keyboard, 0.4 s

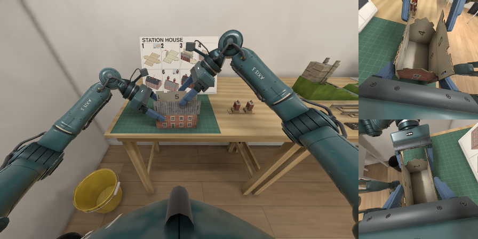R 11 225 392, -64 76 -1, -3 -1 100, 79. L -65 292 390, 79 62 -1, -1 0 -100, 91. Base. Head 0 41. Camera 352, 0 66 75, 100 0 0

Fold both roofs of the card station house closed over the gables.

R> f4 x20 L> x4
